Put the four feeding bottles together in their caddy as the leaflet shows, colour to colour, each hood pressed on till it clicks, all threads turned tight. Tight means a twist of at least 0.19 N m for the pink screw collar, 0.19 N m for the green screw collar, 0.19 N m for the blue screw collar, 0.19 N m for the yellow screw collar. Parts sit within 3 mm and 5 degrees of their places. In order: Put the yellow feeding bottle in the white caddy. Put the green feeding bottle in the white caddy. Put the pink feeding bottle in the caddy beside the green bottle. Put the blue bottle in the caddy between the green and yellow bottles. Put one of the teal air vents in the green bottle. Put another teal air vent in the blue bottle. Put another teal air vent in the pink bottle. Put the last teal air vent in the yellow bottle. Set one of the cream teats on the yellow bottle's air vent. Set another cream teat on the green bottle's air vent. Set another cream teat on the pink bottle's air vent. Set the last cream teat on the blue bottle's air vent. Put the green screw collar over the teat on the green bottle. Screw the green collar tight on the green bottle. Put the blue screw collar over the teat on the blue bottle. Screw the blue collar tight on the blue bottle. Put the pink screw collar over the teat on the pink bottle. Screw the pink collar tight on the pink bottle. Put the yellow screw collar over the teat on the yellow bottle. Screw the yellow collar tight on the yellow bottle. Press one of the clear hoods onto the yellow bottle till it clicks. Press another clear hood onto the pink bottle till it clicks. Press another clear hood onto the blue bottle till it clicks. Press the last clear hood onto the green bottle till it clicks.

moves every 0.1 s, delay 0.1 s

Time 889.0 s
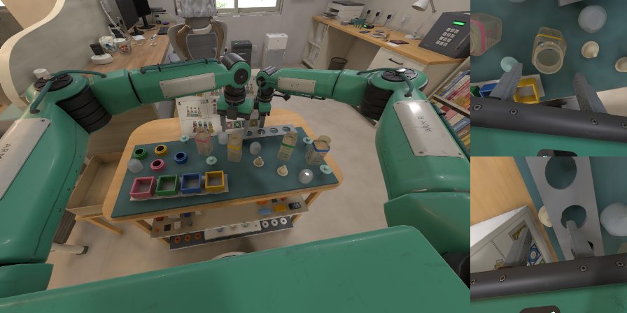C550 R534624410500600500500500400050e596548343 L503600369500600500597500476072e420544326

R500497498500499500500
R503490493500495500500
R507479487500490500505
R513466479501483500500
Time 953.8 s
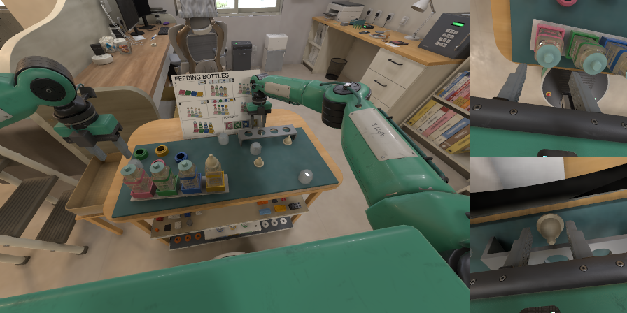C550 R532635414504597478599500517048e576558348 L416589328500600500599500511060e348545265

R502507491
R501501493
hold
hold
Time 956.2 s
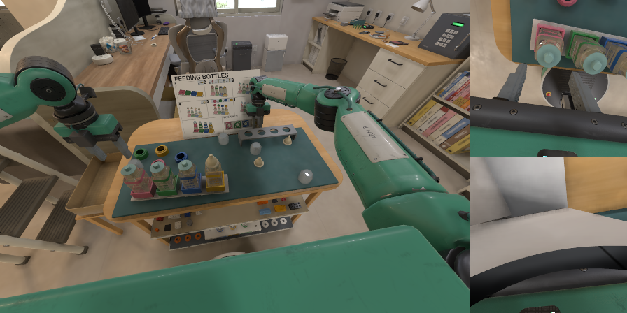C550 R532637416504597478599500517027e572561348 L416589328500600500599500511060e348545265

R501488499 L490499498
R501477499 L478499496
R501468499 L462499492
R499468496 L451499490
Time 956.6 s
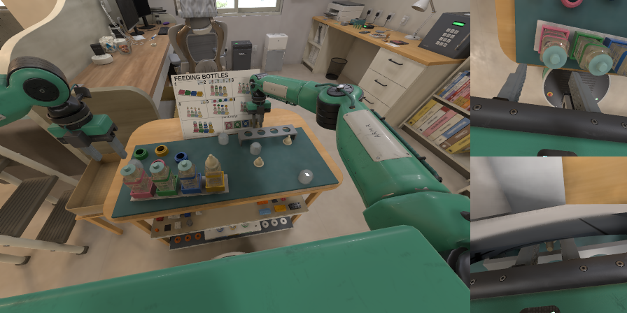C550 R532633416504597478599500517027e573558348 L412589327500600500599500511060e347546261

R490477488 L444499490
R479486480 L441499491
R467491470e501488499 L444499491
R460488463 L448499491
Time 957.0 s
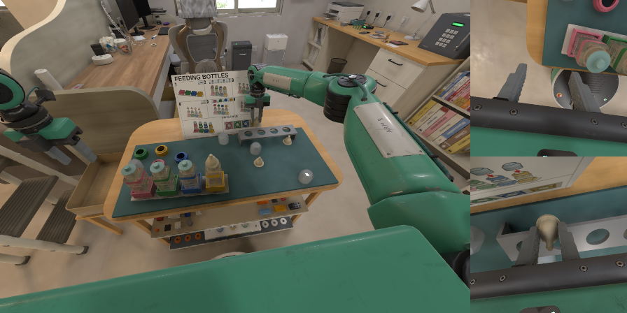C550 R527624412504598478598499517027e577553348 L389589324501600500599499511060e342550244

R456487458 L461498493
R455486457 L475498495
R455487458499500501500 L489498498
R456486459e484488500 L497499499
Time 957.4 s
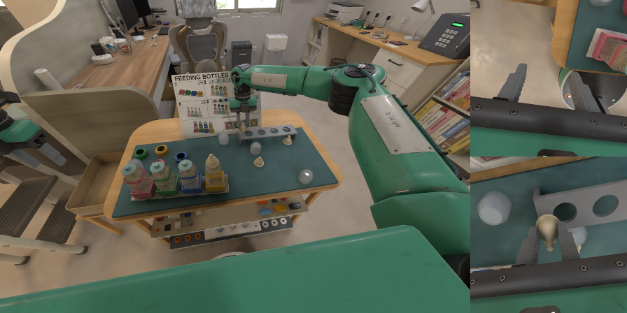C549 R510619396505598479598499517027e577546348 L372589321501600500599499511060e341552235

R456485458 L501499499
R455484457
R455483458
R456483459
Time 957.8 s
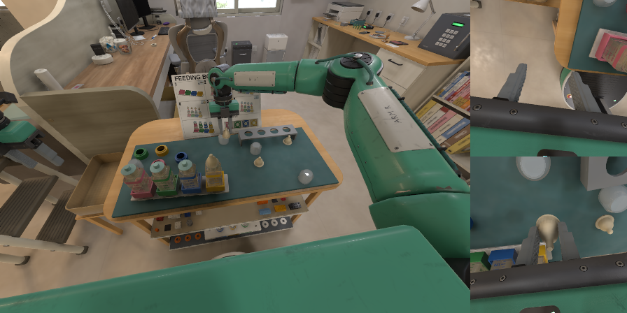C550 R491613379504597478598500517027e570541347 L371589321500600500599500511060e341552234

R457483459
R457483459
R456483458e465489495
R456483458e463488493 Le500496501
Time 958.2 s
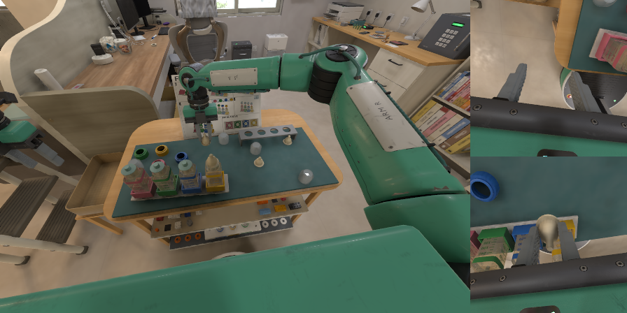C550 R472606362504597478599500517027e558537347 L371589321500600500599500511060e342552234

R457483459
R457483459
R458483460
R462485464
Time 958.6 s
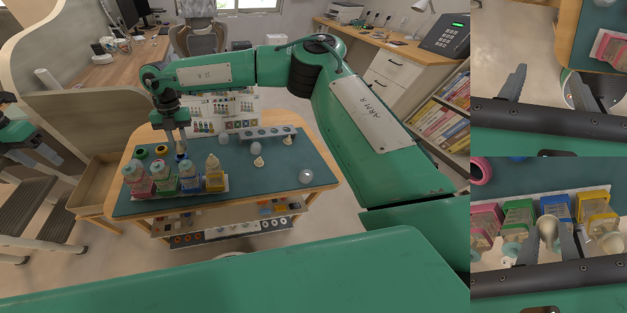C549 R453599345504597478599500517027e543532343 L371588321500600500599500511060e342551234

R472489472
R482492481
R492495491
hold
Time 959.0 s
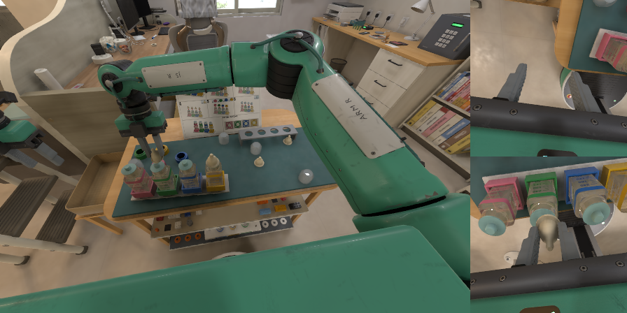C549 R441594333504597478599500517027e532530339 L371589321500600500599500511060e342551234

hold
hold
R500505495
R499510492e496502499
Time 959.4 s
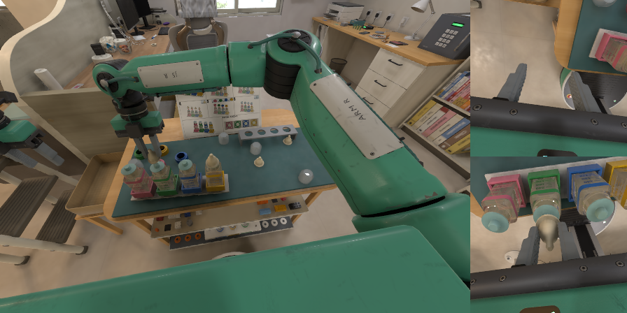C549 R440594332504597478599500517027e531530339 L371588321500600500599500511060e342551234

R500514494
R501514498
R501514499
R501510499
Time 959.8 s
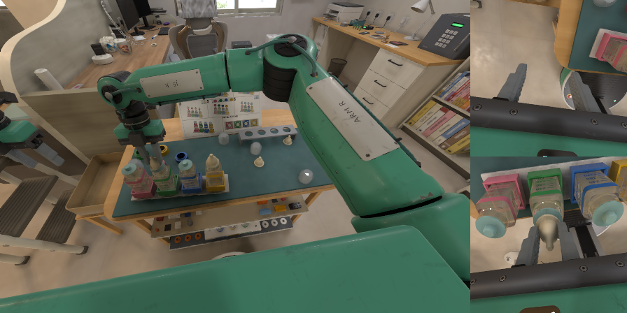C549 R439600330504597478599500517027e530532339 L371589321500600500599500511060e342551234

R501507499
hold
hold
R501499499
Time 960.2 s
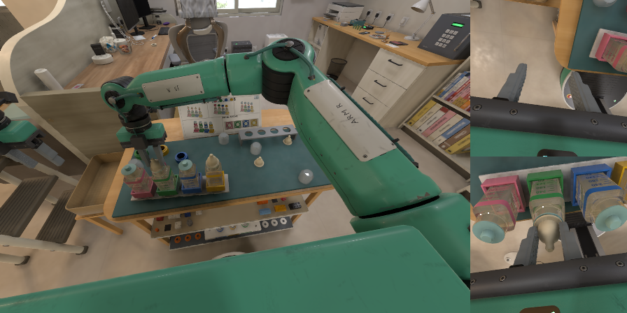C549 R439602330504597477599500517030e530534339 L371589321500600500599500511060e342551234

R501499499500500500518
hold
hold
hold
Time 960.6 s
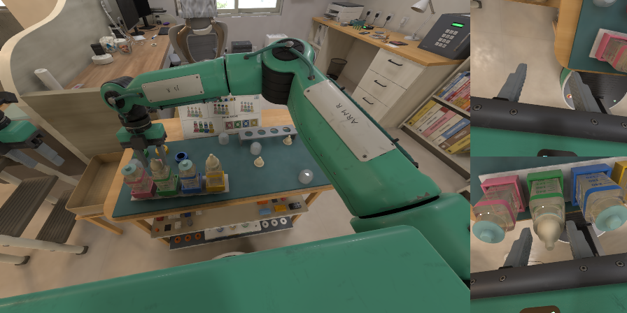C549 R439602330504597477599500517049e530534339 L371589321500600500599500511060e342551234

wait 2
R501497500
R501488499
R501477499
R501469499
R504467499 L503498500
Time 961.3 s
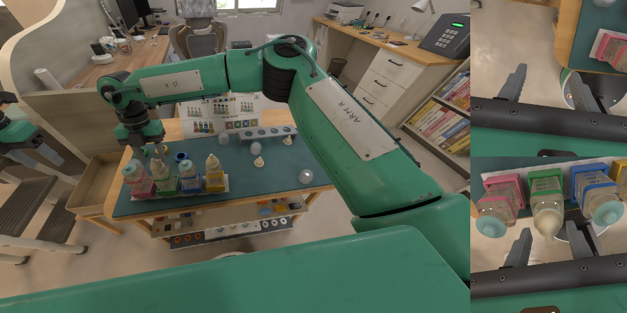C550 R439598330504597477599500517049e530532339 L371589321500600500599500511060e342551234

R515476501501500501500 L512497502
R529486504502500501500 L525495505
R545491508502500500500e541488508 L542492510
R556489509502500500503e551486507 L554490514500500501497
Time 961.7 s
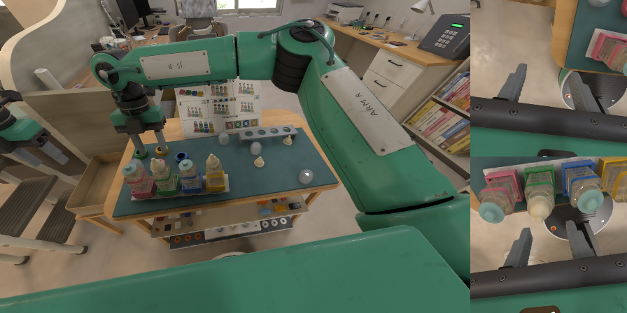C549 R445588331503598479599500517049e537526340 L376588322500600500599500511060e342550237

R561489509502500500500e557489506 L560490515
R562489509503500500500e559491503 L562490514
R562489509503500500500e560494500 L562489515
R563491510503500500500e561495496 L562490515
